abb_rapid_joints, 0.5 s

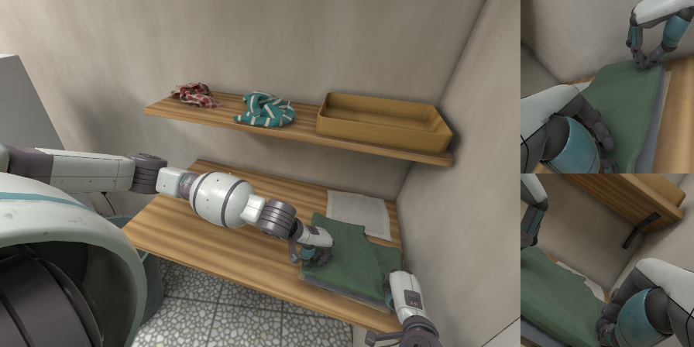R joints 5 34 21 103 76 -34 -40, 628 -513 845, 56 13 -82, 80 17 57, 0, tips 21 51 153, 30 64 155, 6 61 153. L joints 78 7 -87 96 25 -67 57, 598 -302 843, 6 -5 -100, -79 61 -7, 11, tips 22 -43 152, 30 -74 154, 6 -75 153. Torso joints 502. Base. Camera 99 -389 1504, 71 42 -57, 52 -85 2
T_ROB_R: MoveAbsJ [5.2,34.3,20.7,103.4,75.8,-33.7,-40.1], vmax, fine, tool0;
T_ROB_R: g_MoveTo 0.0;
T_ROB_R: Set_thumb [21.1,51.3,152.6];
T_ROB_R: Set_index [29.7,63.9,154.8];
T_ROB_R: Set_middle [5.8,61.3,153.2];
T_ROB_L: MoveAbsJ [78.0,7.3,-87.0,96.4,25.0,-66.6,56.7], vmax, fine, tool0;
T_ROB_L: g_MoveTo 11.3;
T_ROB_L: Set_thumb [21.6,-43.0,151.7];
T_ROB_L: Set_index [29.6,-74.4,153.6];
T_ROB_L: Set_middle [5.7,-75.1,153.3];
Set_torso [502.2];
Set_base [0.0,0.0,0.0];

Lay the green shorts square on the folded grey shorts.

T_ROB_R: MoveAbsJ [5.2,34.2,20.5,103.0,76.1,-33.5,-40.6], vmax, fine, tool0;
T_ROB_R: Set_thumb [24.5,74.1,143.3];
T_ROB_R: Set_index [28.8,45.2,147.8];
T_ROB_R: Set_middle [6.9,55.1,150.5];
T_ROB_L: MoveAbsJ [77.8,7.3,-87.1,96.1,24.8,-66.2,56.8], vmax, fine, tool0;
T_ROB_L: g_MoveTo 4.1;
T_ROB_L: Set_thumb [22.1,-46.3,151.8];
T_ROB_L: Set_index [29.7,-71.0,153.7];
T_ROB_L: Set_middle [5.7,-71.6,152.9];
